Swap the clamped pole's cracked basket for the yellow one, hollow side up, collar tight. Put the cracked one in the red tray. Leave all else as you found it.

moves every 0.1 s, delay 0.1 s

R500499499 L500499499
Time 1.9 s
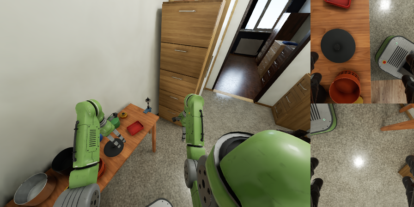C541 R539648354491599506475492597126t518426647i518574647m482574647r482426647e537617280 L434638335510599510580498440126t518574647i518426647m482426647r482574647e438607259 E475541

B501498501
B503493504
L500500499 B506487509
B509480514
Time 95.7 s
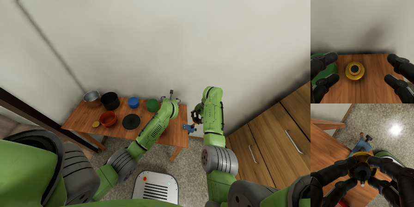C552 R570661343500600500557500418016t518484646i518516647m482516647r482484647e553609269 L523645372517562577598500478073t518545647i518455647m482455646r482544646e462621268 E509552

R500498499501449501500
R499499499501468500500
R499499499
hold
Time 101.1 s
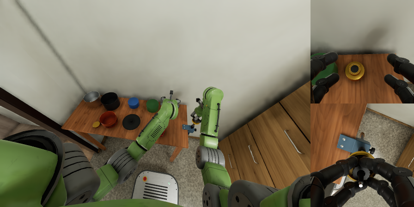C552 R571662343500600500598500521007t519485646i518509645m482514647r482498641e554627273 L523646372517562577598500478073t518545647i518455647m482455646r482544646e461622268 E509552

R498499500i500503501r500491502
R499497499t500497501i500501500m500503500r500498500
R500488498t500491500i500505499m500509499r500497499
R500478498t500486500i500511499m500514500r500492499
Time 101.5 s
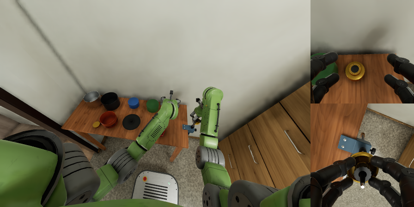C552 R571662343500600500598500521021t518483646i518520647m482517647r482477647e554627273 L524646372517562577598500478073t518545647i518455647m482455646r482544646e462622267 E509552

R500471499t500483500i500516500m500517500r500486500
R501468500501499499500t500483500i500518500m500518500r500483500
R509470502503494496500t500483500i500518500m500518500r500482500
R518476504506489493500i500513500
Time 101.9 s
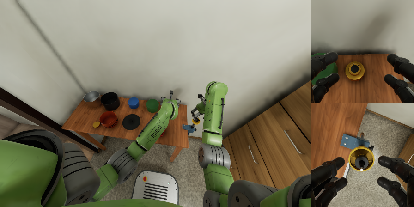C552 R571651343500600501598500521055t518464647i518535647m482535647r482465647e554617273 L523646372517562577598500478073t518545647i518455647m482455646r482544646e462622267 E509552

R524486506508486490500e502504497
R528494507509484488500e502512495 Le501501501
R529496507509484486500
R529496506509484485500
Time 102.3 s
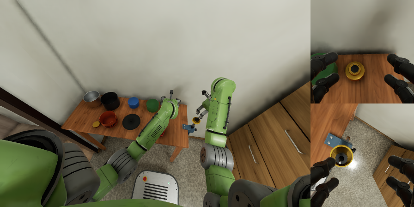C552 R581643346513598513590483540079t518453647i518547647m482547647r482453647e555616271 L523644372517562577598500478073t518545647i518455647m482455646r482544646e462621267 E509552

R529497506508484485500
R529497507507484484500
R529497507507485483500
R528497507506486483500
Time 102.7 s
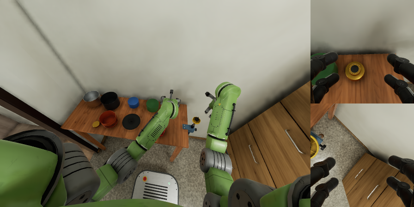C552 R595641350529591529572459557079t518452647i518547647m482547647r482452647e556623268 L523644372517562577598500478073t518545647i518455647m482455646r482544646e462621268 E509552

R525497506505488485500
R519498504504491488500
R510499502502495493500
hold
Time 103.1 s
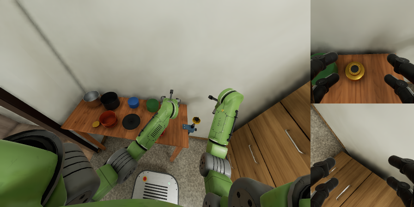C552 R607640353541581542550442564079t518452647i518547647m482547647r482452647e556628265 L523644372517562577598500478073t518545647i518455647m482455646r482544646e462621267 E509552

hold
hold
hold
hold
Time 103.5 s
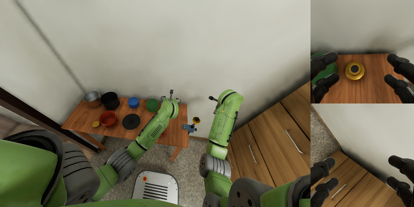C552 R608640354543580542547440565079t518452647i518547647m482547647r482452647e556628264 L523644372517562577598500478073t518545647i518455647m482455646r482544646e462621268 E509552

hold
hold
hold
hold
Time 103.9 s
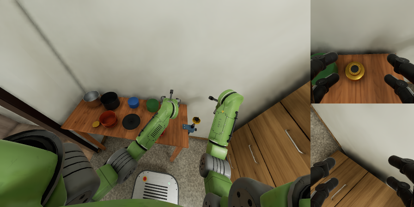C552 R608640354543580542547440565079t518452647i518547647m482547647r482452647e556628264 L523644372517562577598500478073t518545647i518455647m482455646r482544646e462621268 E509552

hold
hold
hold
hold
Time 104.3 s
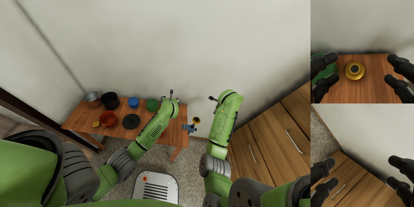C552 R608640354543580542547440565079t518452647i518547647m482547647r482452647e556628264 L523644372517562577598500478073t518545647i518455647m482455646r482544646e462621268 E509552

done
